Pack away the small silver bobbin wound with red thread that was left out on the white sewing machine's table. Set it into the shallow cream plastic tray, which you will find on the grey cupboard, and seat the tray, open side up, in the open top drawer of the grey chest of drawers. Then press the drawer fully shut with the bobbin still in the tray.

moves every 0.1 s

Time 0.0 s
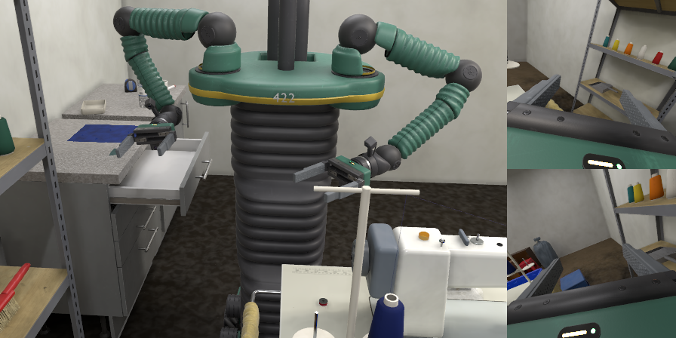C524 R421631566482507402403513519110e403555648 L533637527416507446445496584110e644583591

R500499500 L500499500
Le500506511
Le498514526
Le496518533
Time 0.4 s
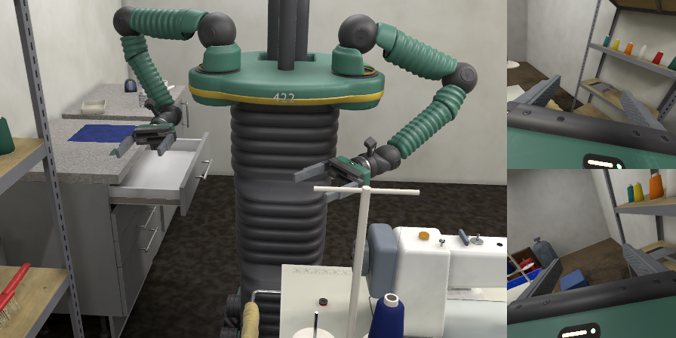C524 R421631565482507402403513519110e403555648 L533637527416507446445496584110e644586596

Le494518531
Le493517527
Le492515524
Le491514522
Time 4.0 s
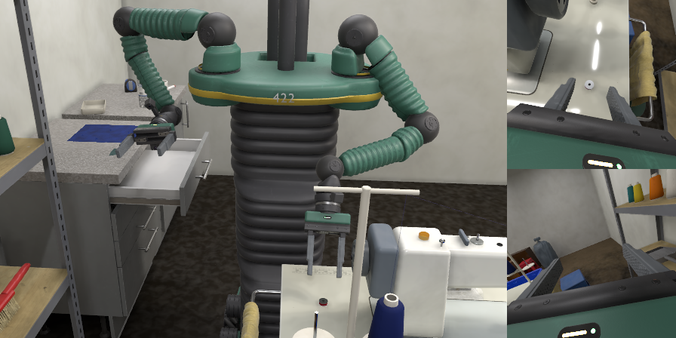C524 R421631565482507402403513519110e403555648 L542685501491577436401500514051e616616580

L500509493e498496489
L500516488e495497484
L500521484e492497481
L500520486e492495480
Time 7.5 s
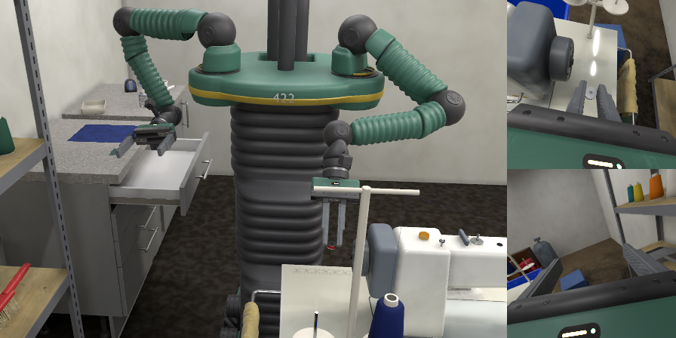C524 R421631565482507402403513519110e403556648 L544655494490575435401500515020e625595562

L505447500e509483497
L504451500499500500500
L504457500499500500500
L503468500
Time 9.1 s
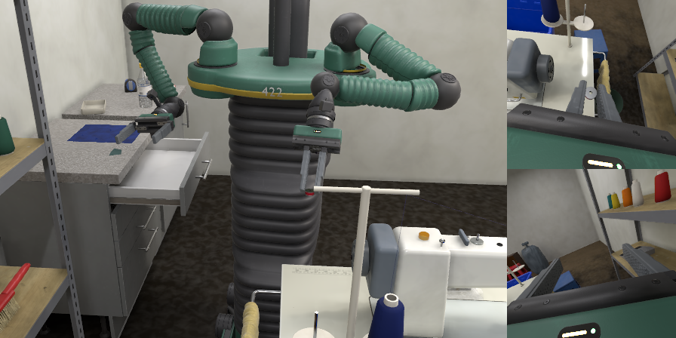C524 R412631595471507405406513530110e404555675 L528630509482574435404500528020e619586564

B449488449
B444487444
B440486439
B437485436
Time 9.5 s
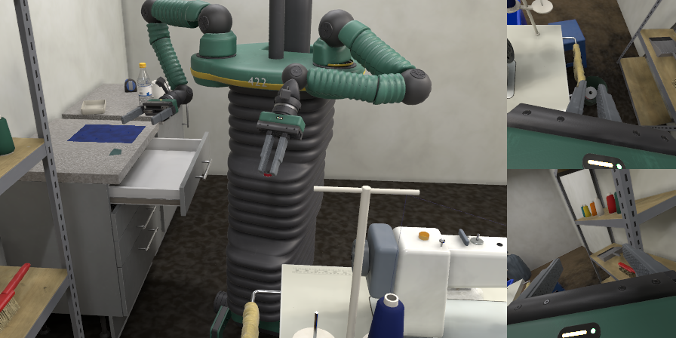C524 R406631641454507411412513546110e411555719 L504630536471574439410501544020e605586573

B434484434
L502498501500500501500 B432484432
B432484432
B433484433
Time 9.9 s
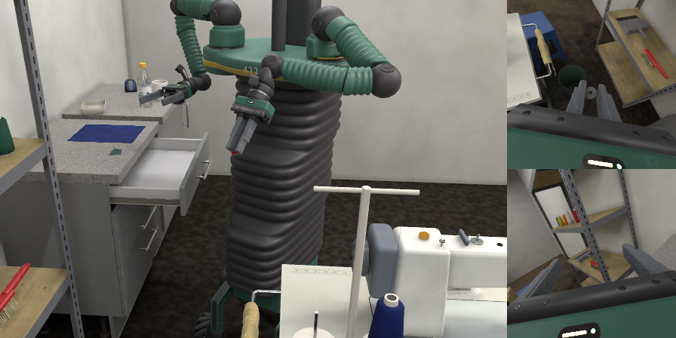C524 R408631696437507423424513563110e430555770 L483630573458573446421500562020e590586588

L503499499 B434485434
B437486437
B441486441
B446486445
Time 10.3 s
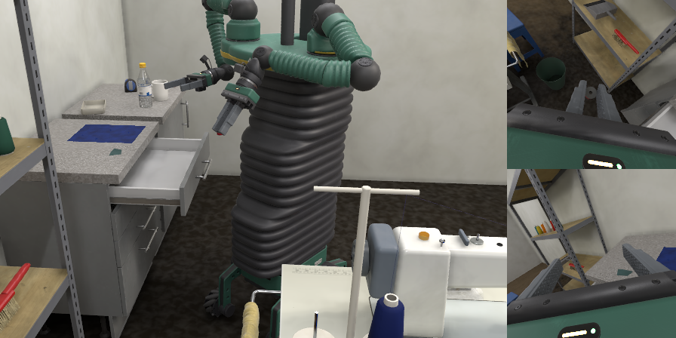C524 R421631744424507436437513577110e457555814 L472630609449573455434500575020e579586604

B451487450
B456489456
B463491463
L501500498 B471492470
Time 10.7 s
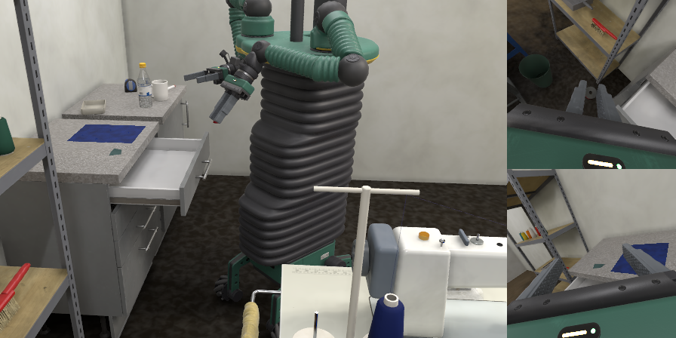C524 R435631775416507446447513584110e481555841 L468629634443573462444500583020e573586617

B479494478
B486496486
B494498493
B499496495
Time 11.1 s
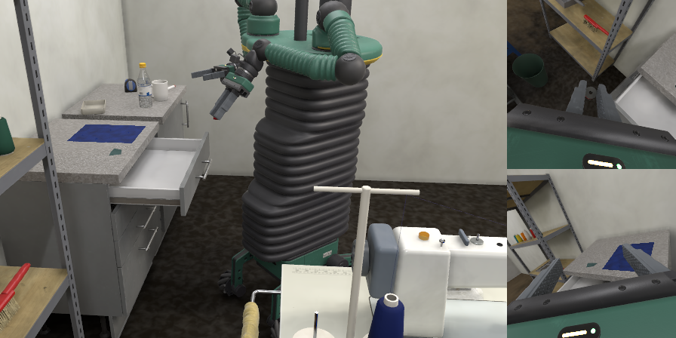C524 R440631783414507449451513586110e490555850 L467630642442573464448500585020e571586622

B501489491
B500480483
B499471475
B499463468
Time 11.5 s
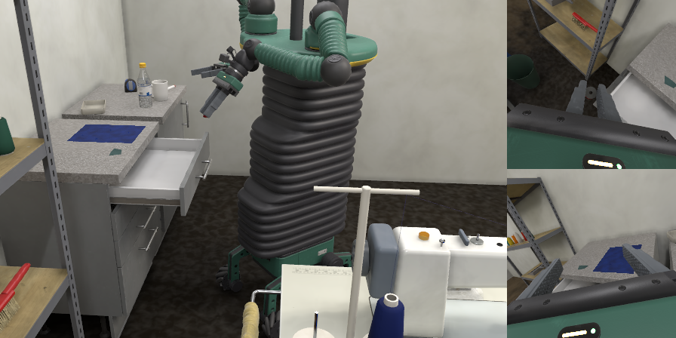C524 R437630796411507455456512589110e491555859 L456630653440573469453499588020e560586627

B498455461
B497449455
B497444450
B497440445
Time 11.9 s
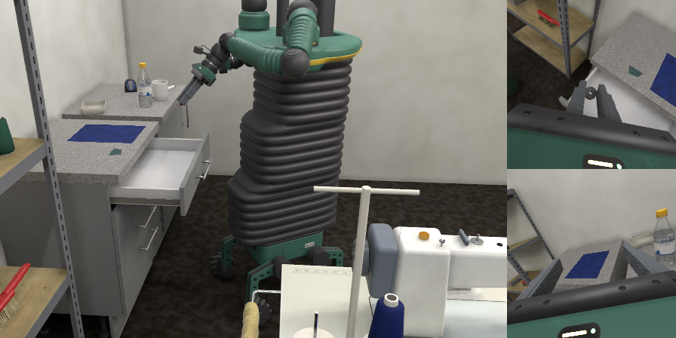C524 R433631833406507468469513594110e496555885 L431630689436573477466500594020e532586646

B496437442
B496434440
B496432438
B495431437
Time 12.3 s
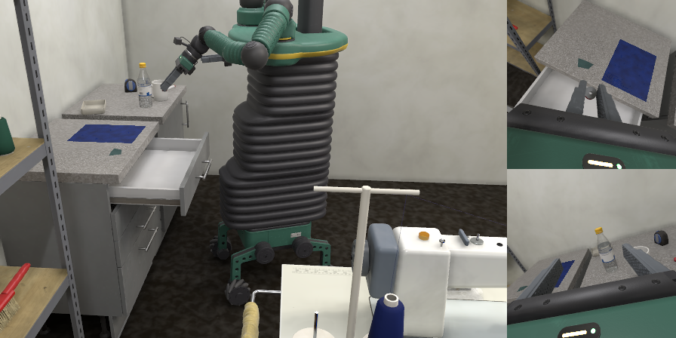C524 R437631878401507486487513598110e508555917 L408630737433573489484500599020e501586675

B495431438
B496433440
B497436443
B497441447
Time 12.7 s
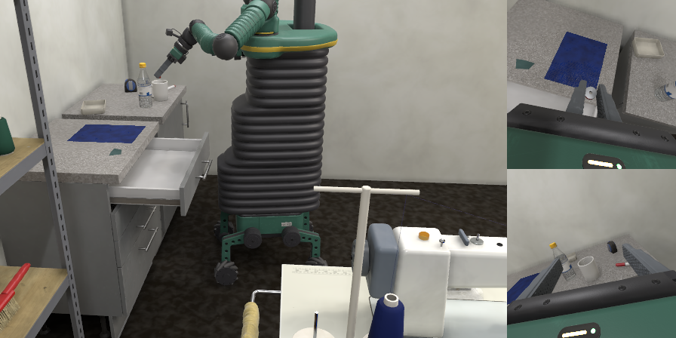C524 R448631923400507504505513599110e526555948 L395630789432573501502500600020e474586711

B497446451
B497451456
B498458462
B499466469
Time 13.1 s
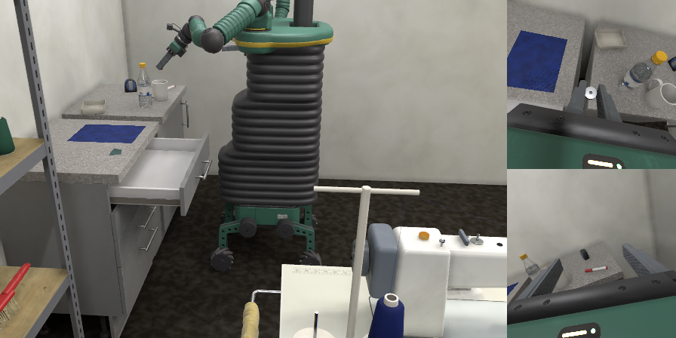C524 R462631952402507517518513598110e543555968 L392630826433573510515500599020e460586740

B499473476
B499481483
B500490491
B504497498
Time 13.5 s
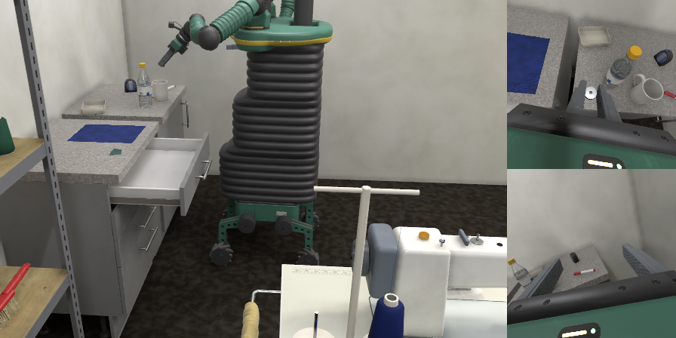C524 R467631961402507521522513597110e550555975 L391630838433573513519500598020e455586752

B514498503
B529495505
B542491506
B550488508
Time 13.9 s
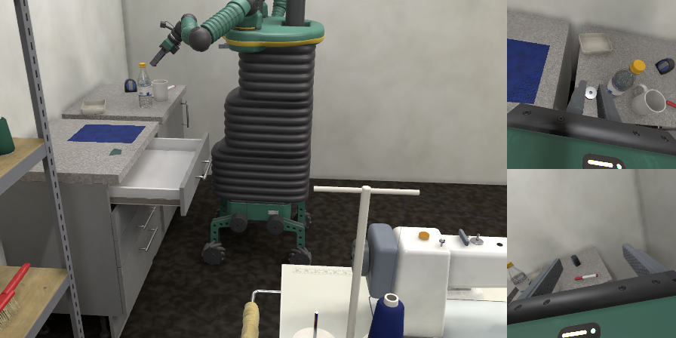C524 R453630962402507520520512597110e538555979 L379629838433573513518499598020e445586755

B554487509
B554488508
B548490507
B537493506
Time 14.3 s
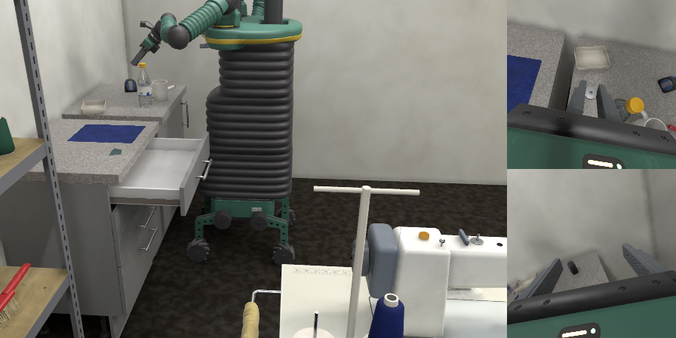C524 R427631970402508517518513597110e513555987 L356630845433574510515500599020e425586761

B524496504
hold
hold
hold
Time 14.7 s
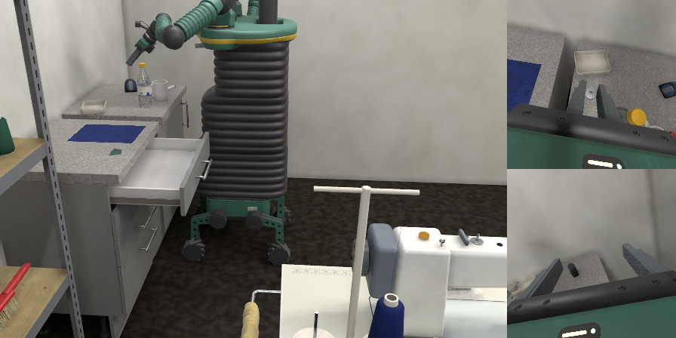C524 R423631970402507517518513598110e506555988 L353630844433573510515500599020e420586762

hold
hold
hold
hold
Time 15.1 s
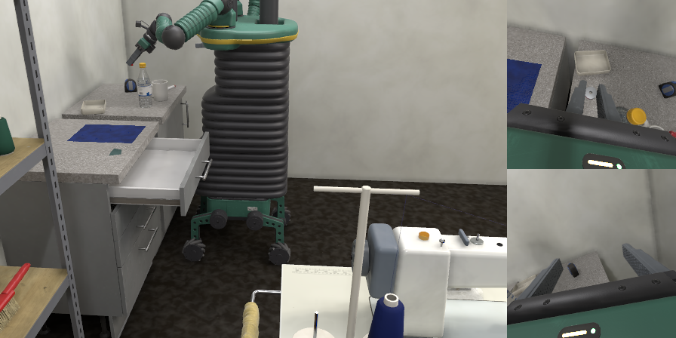C524 R423631970402507517518513598110e506555989 L353630844433573510515500599020e420586762

hold
hold
hold
L499500499
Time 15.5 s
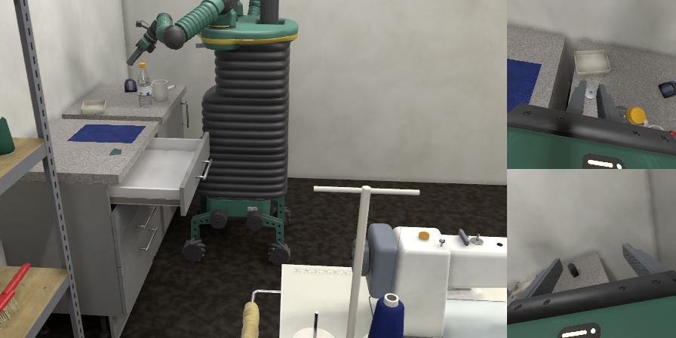C524 R424631970402507517518513598110e506555989 L353630844433573510515500599020e420586762

L495504500
L490509500
L480518501500499499500
L471526502
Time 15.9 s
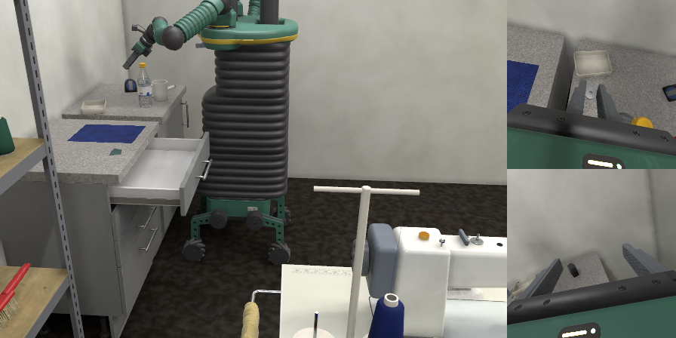C524 R424631970402507517518513598110e506555989 L347636845434574509514500599020e419587764

L464533502500499499500
L461536502
L460537502500499499500
L460536502
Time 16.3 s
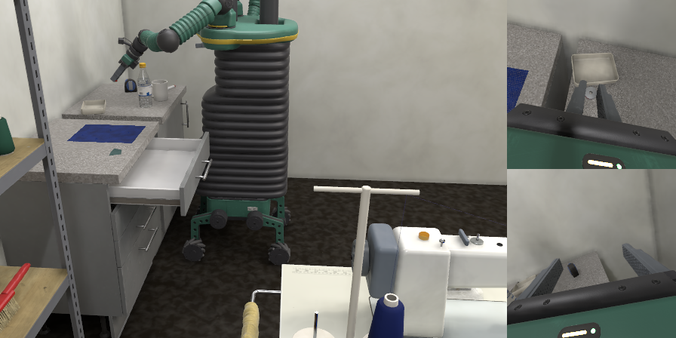C524 R423631970402507517518513598110e506555989 L330652846435576508513500599020e413591772

L460536503500499499500e487513525
L461536503
L463534502500499500500
L467530502500499500500
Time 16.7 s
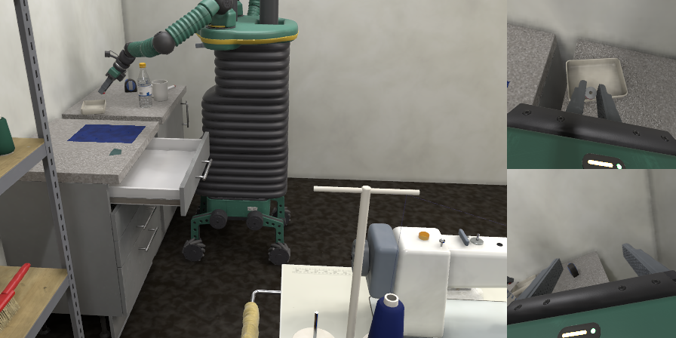C524 R423631970402507517518513598110e506555989 L313668848436577507511500599020e406595784

L476521501
L485512500
L494504499
L499500499
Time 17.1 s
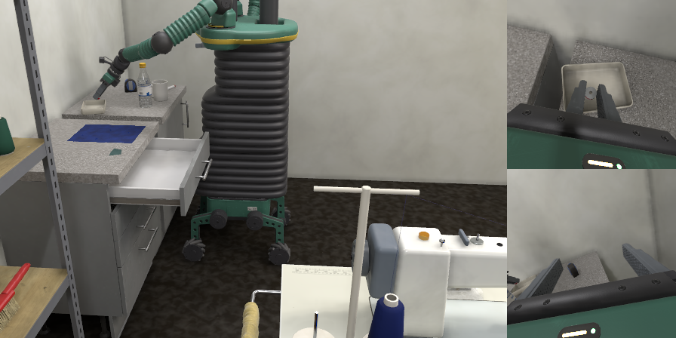C524 R423631970402507517518513598110e506555989 L307673848436577507511500599020e403596791

hold
hold
hold
Le496494500
Le492487500
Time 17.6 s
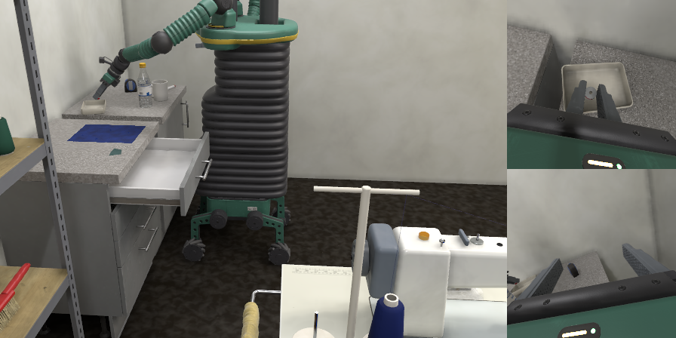C524 R423631970402507517518513598110e506555989 L307673848436576507511500599020e403595791

L501499499e491485501
L498504499e494492504
L495510500
L491518500
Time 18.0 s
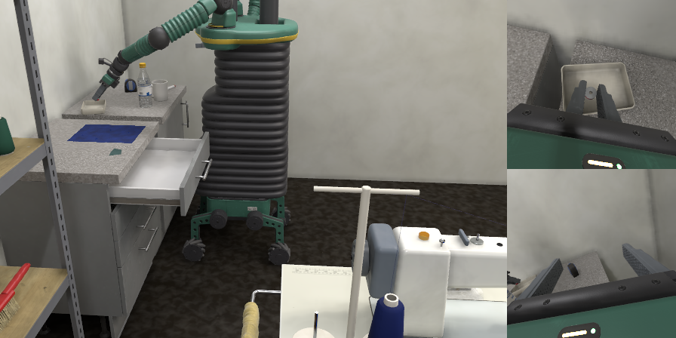C524 R423631970402507517518513598110e506555989 L306675848436577507511500599020e400592793

L488524501e494506524
L489522501e492501523
L493516500e493498518
L497511499e495498513
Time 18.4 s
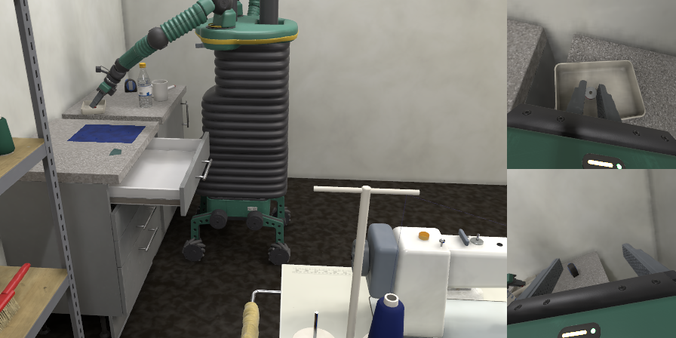C524 R423631970402507517518513598110e506555989 L301685849436577507511500599020e397593802

L499507499e497499510
L500504499
L501501499500500500517
hold
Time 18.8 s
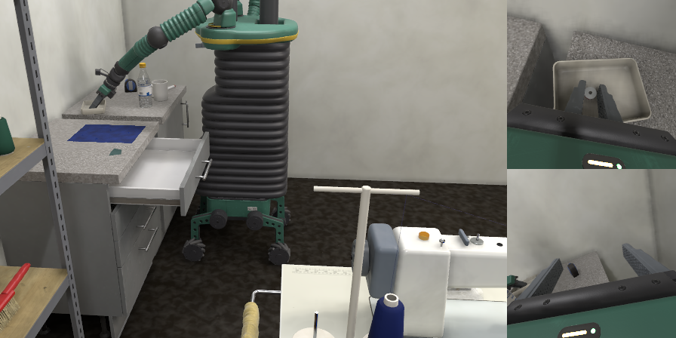C524 R423631970402507517518513598110e506555989 L301687849436576507511500599030e397593804

hold
hold
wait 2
L502492499
L503485499
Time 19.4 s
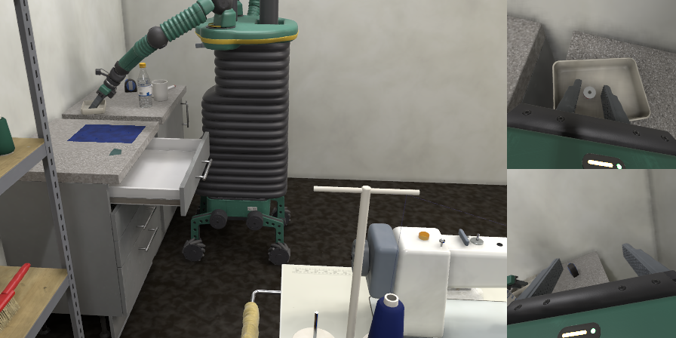C524 R423631970402507517518513598110e506555989 L301687849436576507511500599037e397592803

L506476497500499500500
L509472495501498499500
L509477487501493498500
L509487480500488498500
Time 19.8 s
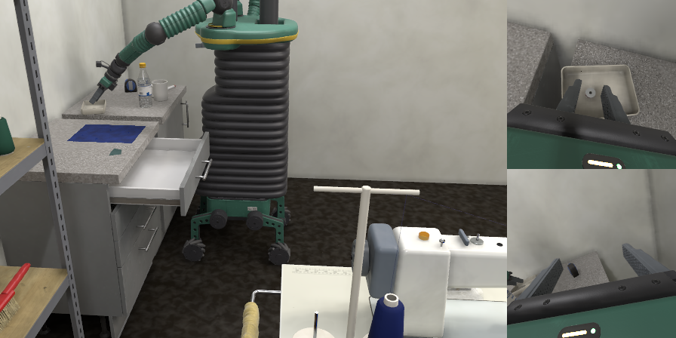C524 R423631970402507517518513598110e506555989 L304677847437577504506500600037e396587796

L509497475500484498500
L508501474500483497500
L507502478500486497500
L506501484500490498500
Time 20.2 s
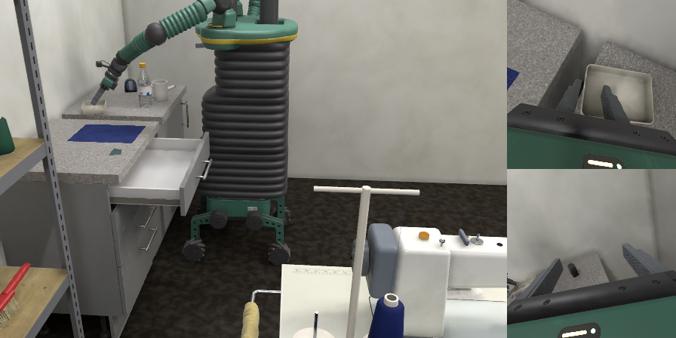C524 R423631970402507517518513598110e506555989 L307677837440580491484500599037e397588794

L504500491
L502499497500498500500
hold
hold
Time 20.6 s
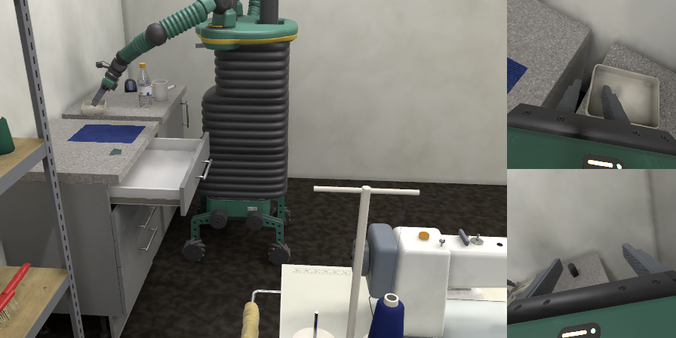C524 R423631970402507517518513598110e506555989 L308677835441580488479500598037e397588794

L498503499
L496507498
L494513497
L492516497
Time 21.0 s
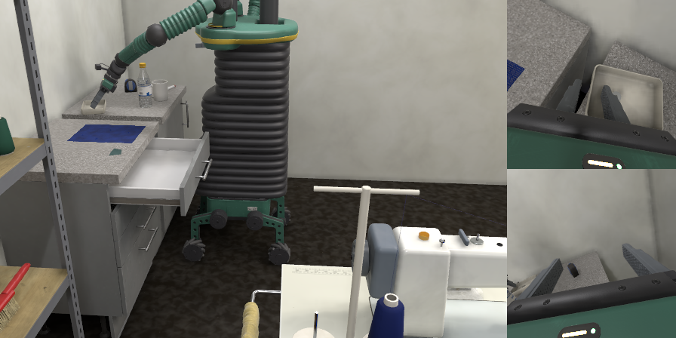C524 R423631970402507517518513598110e506555989 L306681835441580488479500598037e397590797

L493514498
L495509498
L498504498
hold
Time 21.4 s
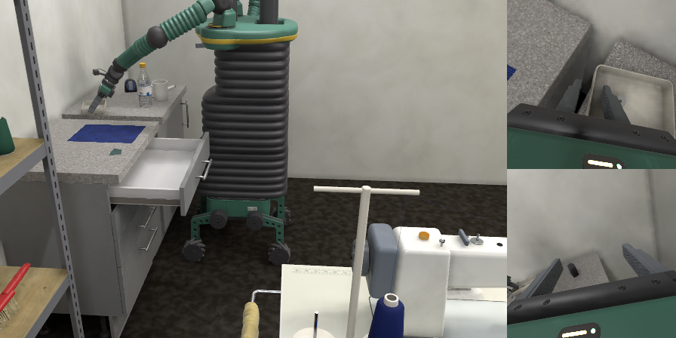C524 R423631970402507517518513598110e506555989 L303686834441580488479500598037e397592801

hold
L501499499500500500462
hold
hold
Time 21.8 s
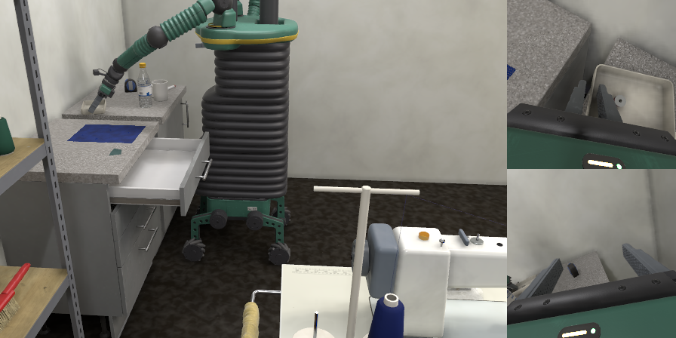C524 R423631970402507517518513598110e506555989 L303686834441580488479500598015e397592801

hold
hold
hold
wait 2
L501493499
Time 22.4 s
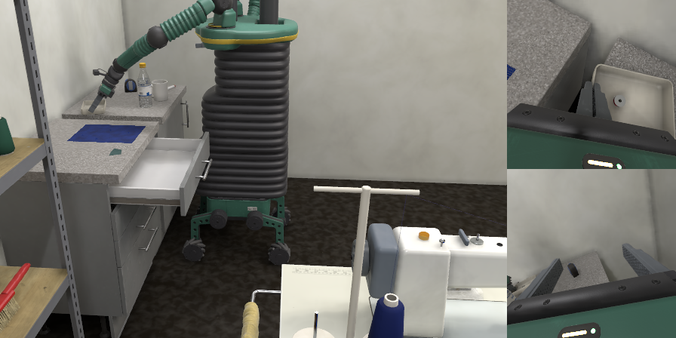C524 R423631970402507517518513598110e506555989 L303686834441580488479500598002e397592801

L501487498
L500479496
L500472493
L500472483
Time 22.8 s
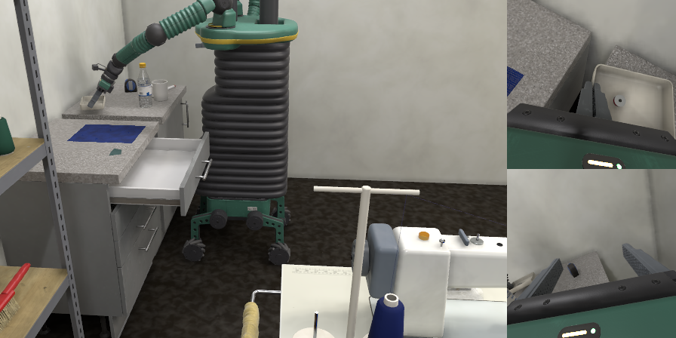C524 R423631970402507517518513598110e506555989 L303678833441580487479500598002e396588796

L499477473
L499484467
L499490467e508496479
L499494475
